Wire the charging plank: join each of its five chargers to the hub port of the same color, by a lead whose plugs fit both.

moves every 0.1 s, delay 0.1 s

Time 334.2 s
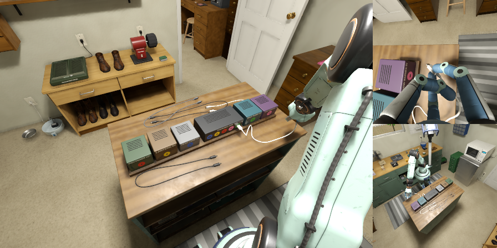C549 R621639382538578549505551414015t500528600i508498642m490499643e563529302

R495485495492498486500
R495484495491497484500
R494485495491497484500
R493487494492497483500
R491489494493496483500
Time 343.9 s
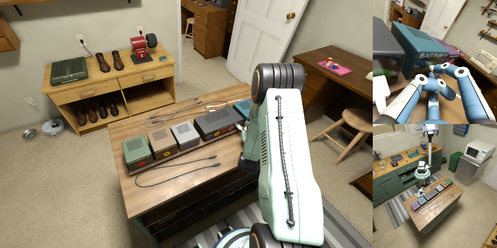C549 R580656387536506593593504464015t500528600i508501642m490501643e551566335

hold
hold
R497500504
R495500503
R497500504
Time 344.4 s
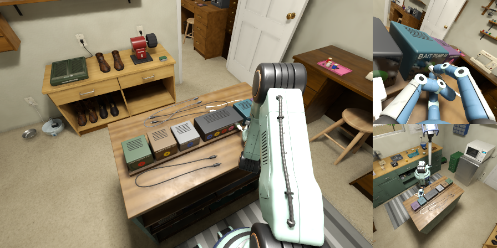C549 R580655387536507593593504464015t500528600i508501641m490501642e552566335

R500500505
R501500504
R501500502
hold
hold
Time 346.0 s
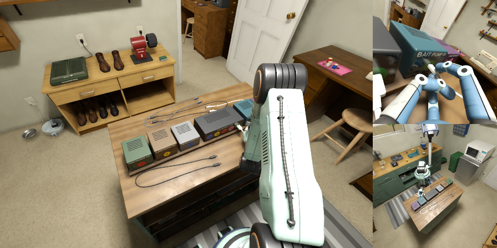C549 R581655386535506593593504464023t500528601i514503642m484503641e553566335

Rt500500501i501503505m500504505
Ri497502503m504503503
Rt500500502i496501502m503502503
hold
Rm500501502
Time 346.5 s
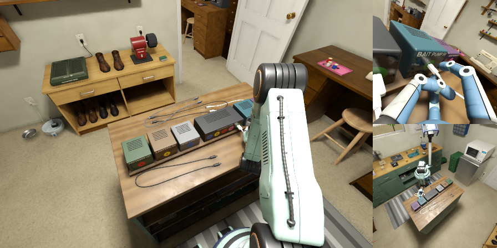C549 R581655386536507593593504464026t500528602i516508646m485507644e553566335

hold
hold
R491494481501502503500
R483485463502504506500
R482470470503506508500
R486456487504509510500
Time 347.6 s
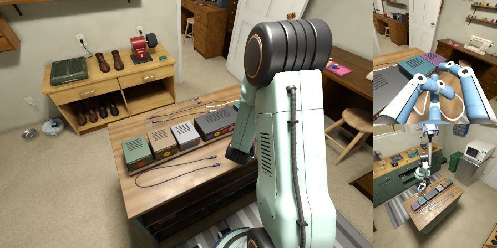C549 R571627376552511585579533448026t500528603i515509646m485508646e535535312

R477472523505511514500
R472483527505511514500
R471493528504511514500
R470497529505511515500
R470499528505511514500
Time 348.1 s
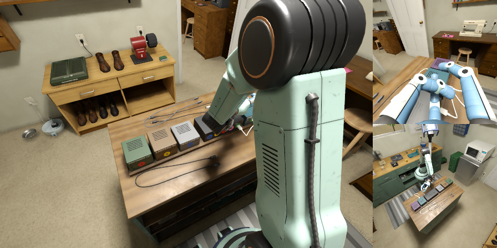C549 R559614388564520574554557438026t500528603i515509646m485508646e528527300

R470500528505511514500
R471500527505510514500
R471500528505510515500
R471500528505511515500
R471500528505511514500
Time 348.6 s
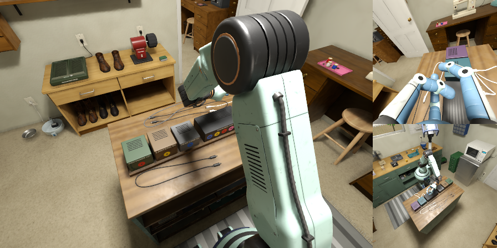C549 R542614403571533562522574436026t500528603i515509646m485508646e520533306

R470500529505510514500
R470501529505510514500
R470503529505510514500
R471513528505510514500
R474524525506511515500
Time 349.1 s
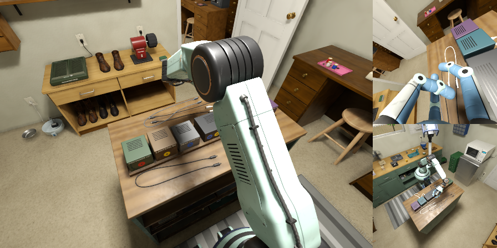C549 R526615418572548551488580442026t500528603i515509646m485508646e512546316

R481536520506511515500
R487544514505510514500
R490548510505509513500
R492551508505509513500
R494552507504508511500
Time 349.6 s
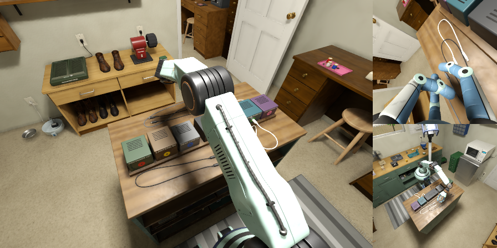C549 R515635428566562541455577455026t500528603i515509646m485508646e507567328

R496549504503506508500
R498530502502503505500
R499509500
hold
hold
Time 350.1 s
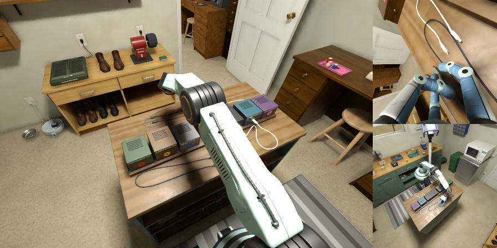C549 R513655430562569538441572464026t500528603i515509646m485508646e507580332

R500500501
R500501503
R500502504
R499502505500499500500
R499503505
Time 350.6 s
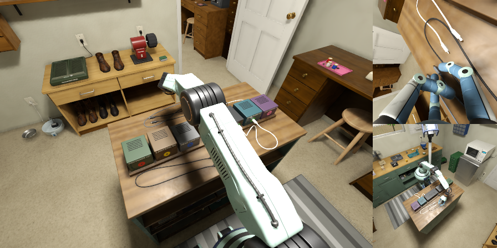C549 R513655431561569538441572463026t500528603i515509646m485508646e507581332

R500502505
R500502504
R499503504
R499504505
R499503505
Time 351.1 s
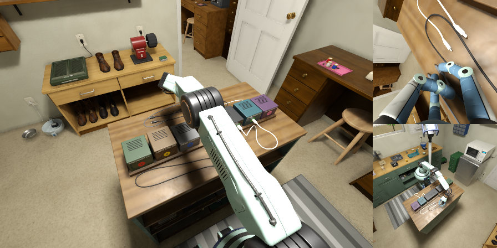C549 R513656433561569539442572463026t500528603i515509646m485508646e506586334

R500503504
R500504504500499500500
R499504504
R499505503
R500505502
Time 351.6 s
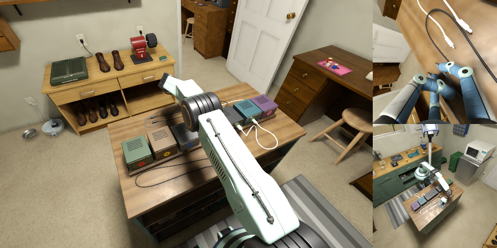C549 R512659436561569539442572462026t500528603i515509646m485508646e506591335

R500505501
R500506500
R500505500
R501504501
R502504501
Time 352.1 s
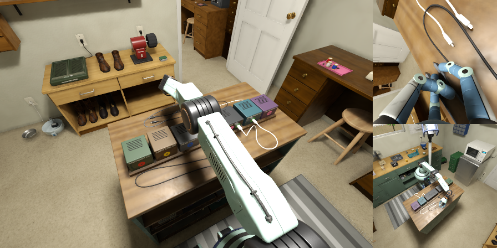C549 R512662436561569539442572462026t500528603i515509646m485508646e506594335

R502504501
R501504501
R501504501
R502504501
R502504500
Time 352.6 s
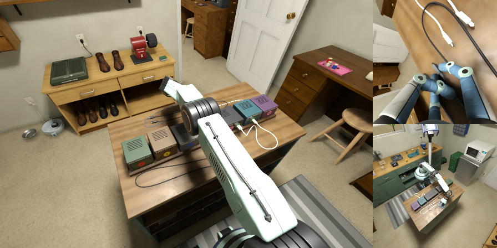C549 R513664437561569539442572462026t500528603i515509646m485508646e507596335

R500500500i500500501m500502501
Ri501502502m500504502
Ri501501501m501505501
Rm500505501
Rm500505501
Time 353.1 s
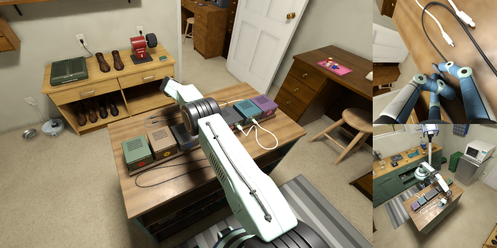C549 R513664437561569539442572462025t500528603i515509647m485508647e507596335

hold
Rm499506501
R500502499
R500503499m498505500
hold
R500503500
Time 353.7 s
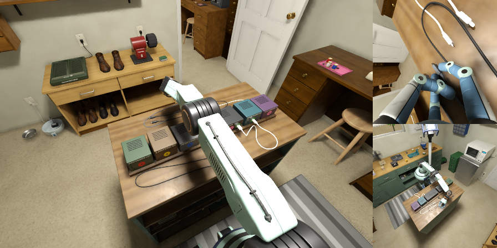C549 R513664437561569540442573463025t500528603i515508647m485508646e507596335

Ri500501500m498506502
Ri499502500
Ri493498500m507500502
Ri482491490m518491489
hold
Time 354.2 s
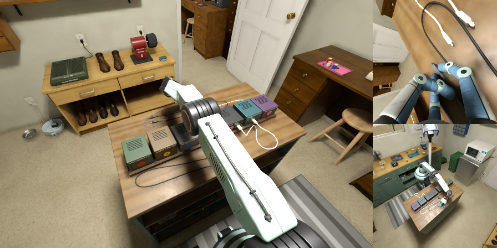C549 R513664437561569540442572463022t500528603i512507647m487507647e507596336

hold
Ri487499493m512499493
Rm512501495
Rt500500499
Rt500500498
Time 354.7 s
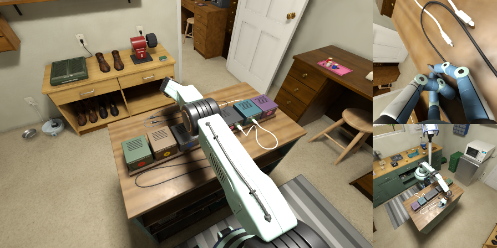C549 R513664437561569539442572462015t500528603i509502643m491502643e507597335

Rm512499494
hold
hold
Rt500500501i483494488m518493487
Rt500500502i482493488
hold
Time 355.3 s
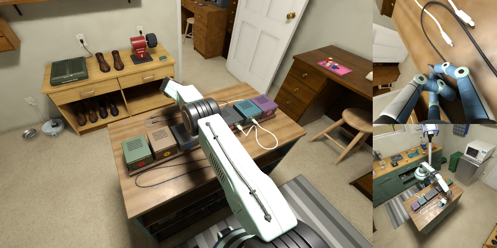C549 R513664437561569539442572462015t500528601i509501643m491502642e507597335

Ri482497490m517497490
Ri483499490
Rt500500498
Ri483499491
hold
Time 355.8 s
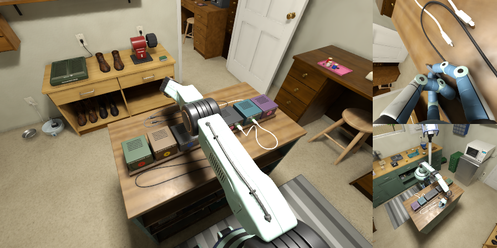C549 R513664437561569539442572462015t500528601i509498642m491499641e507597335

hold
R498478497500499498500
R497456494499498497500
R494449489498497495500
R492452485497496493500
R490452483497495493500
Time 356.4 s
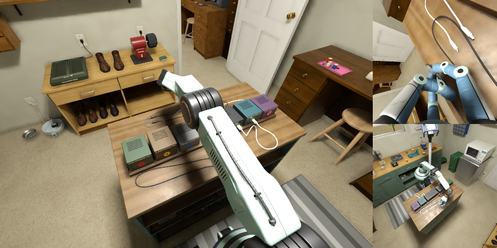C549 R512650434563567540447574460015t500528601i509498642m491499641e506584333

R490452481497494492500
R489452480496494491500
R490454481496494490500
R489454481496493490500
R489452480496493489500
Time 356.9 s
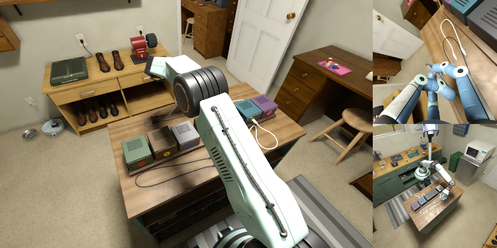C549 R507623424568559544464579450015t500528601i509498642m491499641e503563323

R490454481496493489500
R490454481496493488500
R491453480496492488500
R495455478495492488500
R510464475495492487500
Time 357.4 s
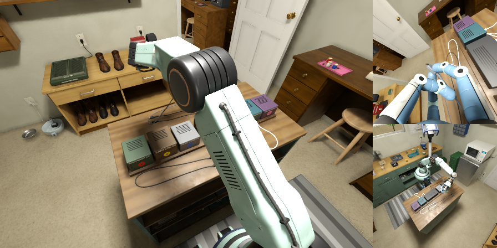C549 R501597413572547551490580441015t500528601i509498642m491499641e503547311

R525474472495491487500
R537488473495491487500
R544499475495492487500
R547504476495492487500
R546505477495491487500
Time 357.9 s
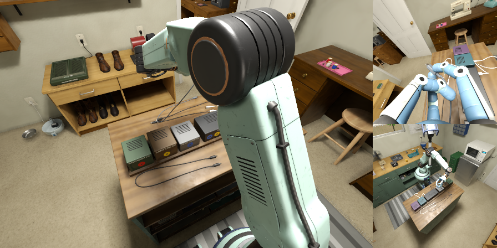C549 R516585399573533560520573435015t500528601i509498642m491499641e514529296

R547506476494491487500
R547506476494492488500
R547507478495492488500
R547510480495491487500
R547514483495491487500
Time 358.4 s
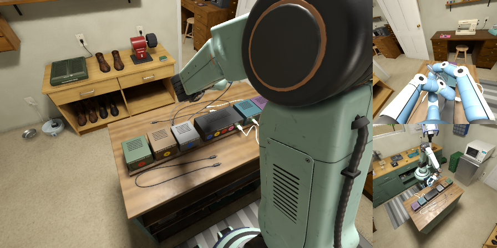C549 R542588387568522570548558435015t500528601i509498642m491499641e527519284

R547518486495492487500
R546521489495492488500
R546524491495492488500
R546525492496492488500
R546525492496492489500
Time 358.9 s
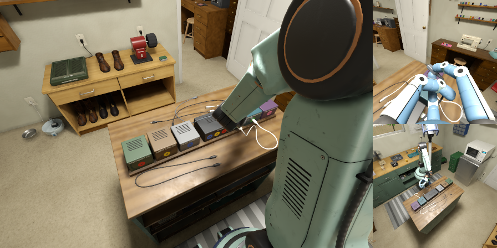C549 R568598380560512579571538440015t500528601i509498642m491499641e535518285

R546525492496492489500
R544524492496492489500
R545525492496492490500
R544525493496493491500
R542529496496494491500
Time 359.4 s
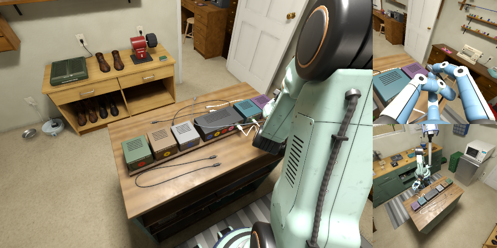C549 R593612376550507586585517450015t500528601i509498642m491499641e549525300

R537534501497494491500
R527540509498494492500
R517544516498495493500
R508546520497496494500
R502546522498497496500
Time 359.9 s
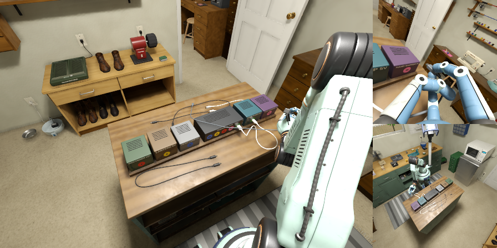C549 R610632379541504591591500459015t500528601i509498642m491499641e571544316

R498547523499498498500
R496542522
R496525513
R498509504
hold
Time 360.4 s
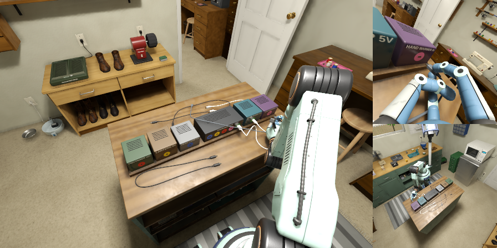C549 R609654390538504592592496462015t500528601i509498642m491499641e574566329

hold
hold
R498500502
R497500504501500501500
R496499505502500501500
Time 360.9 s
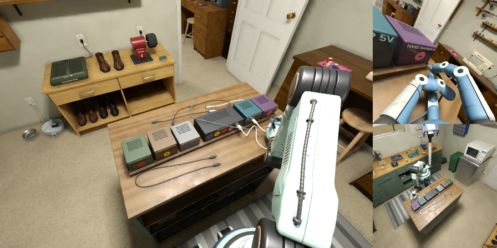C549 R609654390538505592592496462015t500528601i509498642m491499641e574566330

R496500505502500501500
R496500504502500502500
R497500504
R497500504501501501500
R497500504501501501500
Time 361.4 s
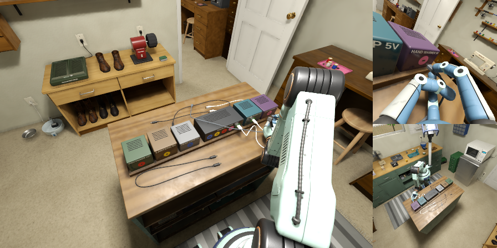C549 R607654393538503592592500462015t500528601i509498642m491499641e572567331

R497500505501500501500
R497500505
R499501505
R501502505
R502502504
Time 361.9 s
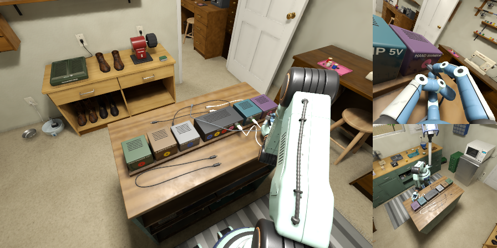C549 R606654395539502592592501461015t500528601i509498642m491499641e570568332

R501502502
R501501501
R501501502
R501501502
R501501502
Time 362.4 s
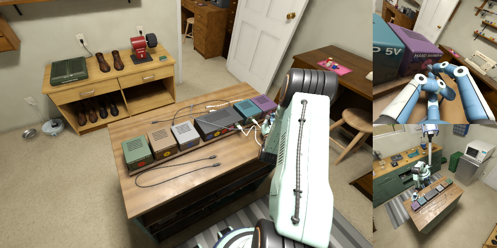C549 R607655397539502592592501461015t500528601i509498642m491499641e570569332

R501501501
R501502502
R502502502
R500500500
hold
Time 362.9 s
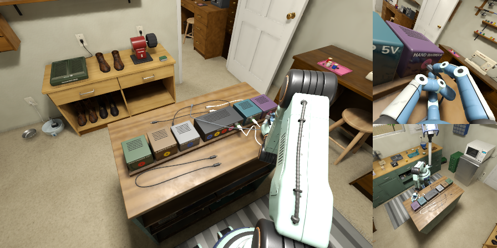C549 R607655398539502592592501461015t500528601i509498642m491499641e571569332

hold
hold
hold
hold
R499499500
R498499500501501501500
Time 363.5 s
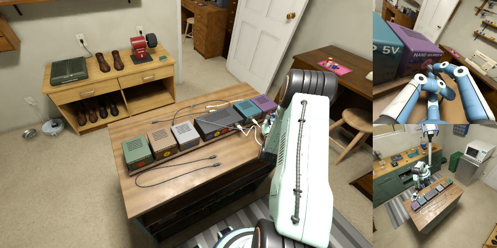C549 R607655397539502592592501461015t500528601i509498642m491499641e571569332

R498499500
R498499500500500500500
hold
R500501501
R501501502
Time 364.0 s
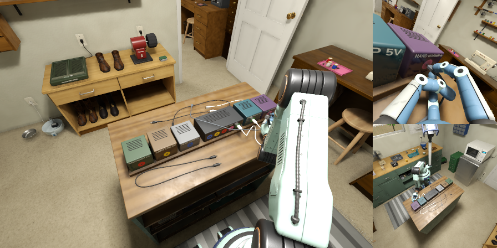C549 R606655397539502592592502461015t500528601i509498642m491499641e570569332

R502500502
R501499501
R499499501
R497499500
R496499500
